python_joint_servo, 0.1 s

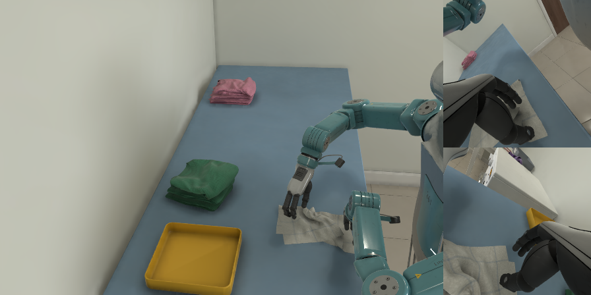R joints 62 58 -58 121 68 -61 8, 469 -181 83, 0 1 -100, 66 75 0, 47, tips 15 16 124, 21 78 125, 4 78 125. L joints 74 13 -87 114 61 -60 9, 317 -104 48, 0 -1 -100, 3 100 -1, 47, tips 15 -16 124, 21 -78 125, 4 -78 125. Torso joints 249. Base. Camera 659 904 966, 3 -86 -52, -100 -1 -4
right.servo_j([1.081, 1.019, -1.020, 2.109, 1.183, -1.060, 0.147])
right.gripper.move(0.047)
right.move_thumb(0.015, 0.016, 0.124)
right.move_index(0.021, 0.078, 0.125)
right.move_middle(0.004, 0.078, 0.125)
left.servo_j([1.299, 0.229, -1.523, 1.997, 1.056, -1.041, 0.152])
left.gripper.move(0.047)
left.move_thumb(0.015, -0.016, 0.124)
left.move_index(0.021, -0.078, 0.125)
left.move_middle(0.004, -0.078, 0.125)
torso.move(0.249)
base.move(0.000, 0.000, 0.000)

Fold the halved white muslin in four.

right.servo_j([1.105, 0.976, -1.033, 2.027, 1.287, -1.057, -0.059])
left.servo_j([1.298, 0.235, -1.523, 1.984, 1.083, -1.018, 0.104])
left.move_thumb(0.015, -0.015, 0.124)
